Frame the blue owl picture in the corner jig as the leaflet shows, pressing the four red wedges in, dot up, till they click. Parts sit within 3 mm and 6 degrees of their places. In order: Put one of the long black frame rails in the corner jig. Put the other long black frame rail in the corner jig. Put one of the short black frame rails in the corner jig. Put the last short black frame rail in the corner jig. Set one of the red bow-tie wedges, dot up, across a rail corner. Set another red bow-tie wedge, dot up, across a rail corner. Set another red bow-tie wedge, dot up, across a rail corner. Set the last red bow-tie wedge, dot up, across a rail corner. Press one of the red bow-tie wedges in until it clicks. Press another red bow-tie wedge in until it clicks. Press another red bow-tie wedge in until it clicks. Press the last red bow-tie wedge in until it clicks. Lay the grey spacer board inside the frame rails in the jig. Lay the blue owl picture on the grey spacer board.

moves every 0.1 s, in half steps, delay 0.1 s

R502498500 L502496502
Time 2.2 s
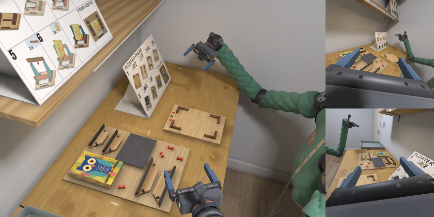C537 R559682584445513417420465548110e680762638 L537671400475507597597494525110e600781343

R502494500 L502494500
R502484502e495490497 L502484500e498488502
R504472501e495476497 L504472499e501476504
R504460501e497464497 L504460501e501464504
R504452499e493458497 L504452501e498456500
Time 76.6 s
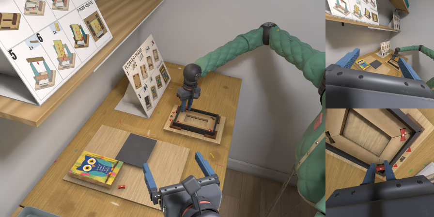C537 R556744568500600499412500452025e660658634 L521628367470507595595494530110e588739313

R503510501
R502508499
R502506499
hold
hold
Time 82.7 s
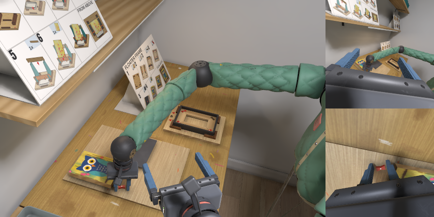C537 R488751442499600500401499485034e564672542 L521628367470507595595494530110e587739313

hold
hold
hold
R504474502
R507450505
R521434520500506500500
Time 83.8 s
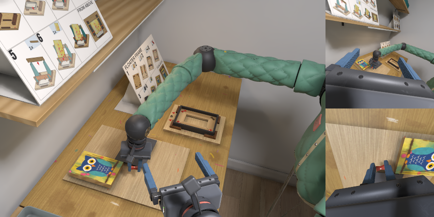C537 R500736457499600500400499499025e569663559 L521628367470507595595494530110e587739313

R575494584501528497500
R575492584501528497500
R576494585499528498500
R575496586500526500500
R575496586500526500500
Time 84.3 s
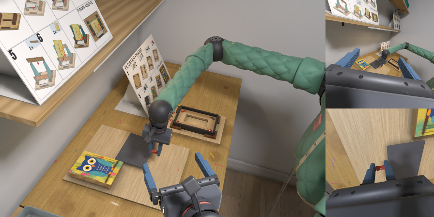C537 R519734479499600500403499523025e584661584 L521628367470507595595494530110e587739313

R575498584501526497500
R576498585501526497500
R576498585500526500500e574498568
R575498586500526500500e577494566
R576498585499526498500
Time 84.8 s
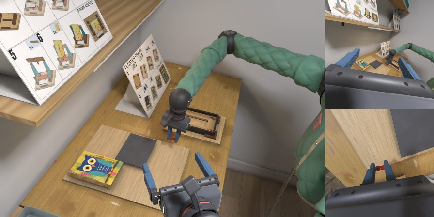C537 R539734501499600500411499546025e603661605 L521628367470507595595494530110e587739313

R574500582499526498500
R573498583500526500500
R574498585502526499500
R573498583500526500500e599496552
R576500585500528500500e603492547
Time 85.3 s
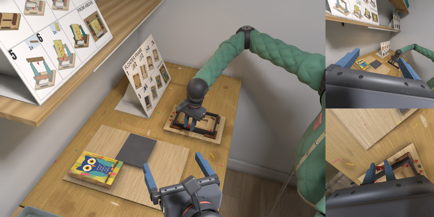C537 R558734523499600500425499566025e629661622 L521628367470507595595494530110e587739313

R573500583499528498500
R569502580499526498500
R568500579500524500500
R568502574500520500500
R563504570502518499500
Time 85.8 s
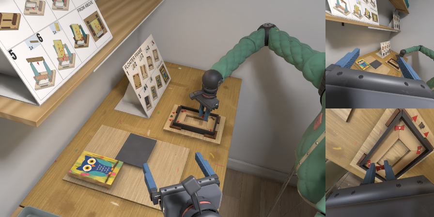C537 R576734544499600500442499582025e659659634 L521628367470507595595494530110e588739313

R555512560502518499500e580492514
R545520550500516500500
R533528534500510500500
R520532519
R508520507
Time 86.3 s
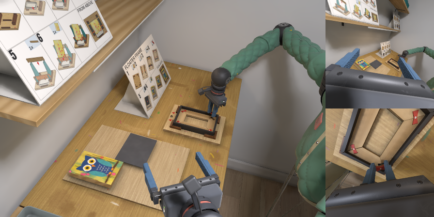C537 R588740557499600500453499588025e681658638 L521628367470507595595494531110e588739313

R504508502
hold
hold
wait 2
R502496499
R501496497
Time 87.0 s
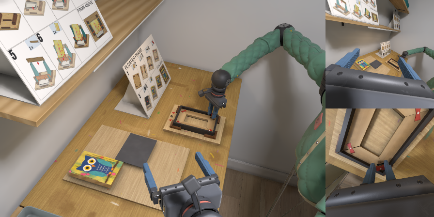C537 R589742558499600500453499588025e682659638 L521628367470507595595494530110e588739313

hold
R502498499
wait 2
R504508502
R506518506501500497500
R505518504
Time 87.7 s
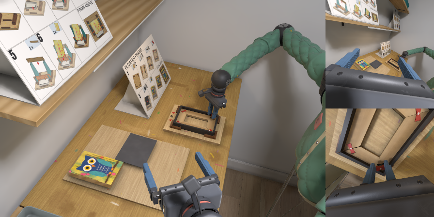C537 R589742557499600500453499588025e682659638 L521628367470507595595494530110e588739313

R501512502500500500500
R501510502
R503510501
hold
R502500499
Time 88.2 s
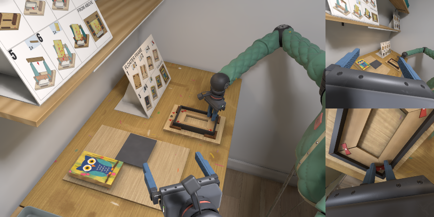C537 R589747558500600500453500588025e681661638 L521628367470507595595494530110e588739313

hold
hold
R502498499500500500510
R502498499500500500503
hold
hold
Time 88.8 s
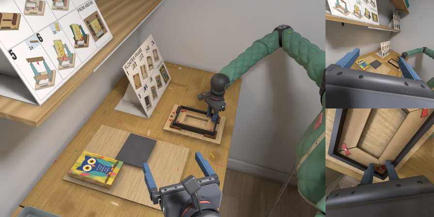C537 R589747558500600500453500588030e681661638 L521628367470507595595494530110e588739313

hold
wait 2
R503490501500508500496
R503482501500520500483
R504484502500540500500
R505490501500556500489
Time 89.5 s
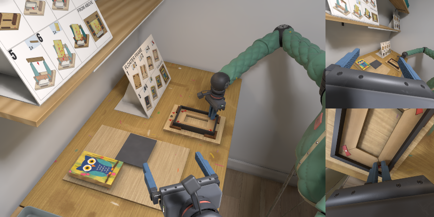C537 R589745558500600501462500592011e682660638 L521628367470507595595494530110e588739313

R508492502500568500500e497498499
R508492502498572501500e503494501
R506496503499566503500
R508502502500554500500
R508514502500530500500
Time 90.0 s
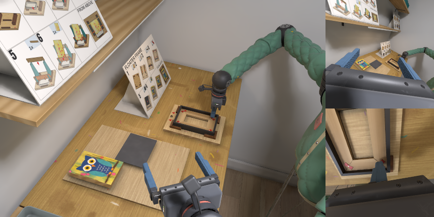C537 R590744559500600500520500598000e684660638 L521628367470507595595494530110e588739313

R506524503500510500500
R505526501
R503524501
R503522501
hold
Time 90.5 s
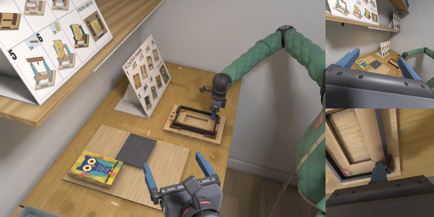C537 R591747559500600500529500596000e685661638 L521628366470507595595494530110e588739313

hold
hold
R503504501
R501488497
R494474478
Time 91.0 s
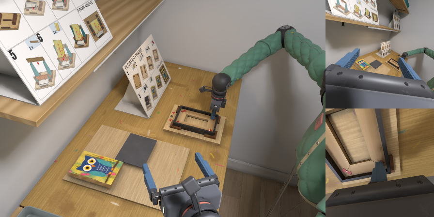C537 R591747559500600500529500596000e685661638 L521629367470507595595494530110e588739313

R488466454
R481476430e422504492
R478492418e404514486
R476502417e400518481
R481508426
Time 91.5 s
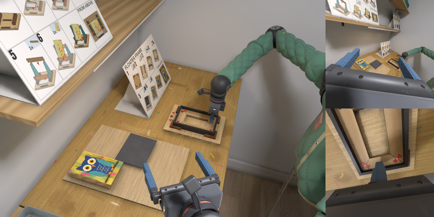C537 R586743544500600500528500596000e672662636 L521628367470507595595494531110e588739313

R490516455
R500526477
R505530493
R503526498
R503522501
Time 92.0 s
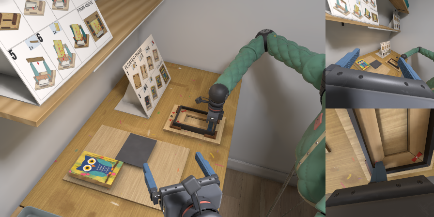C537 R584747535500600500528500596000e659667633 L521628367470507595595494530110e587739313

hold
hold
hold
R502506499
R500490500
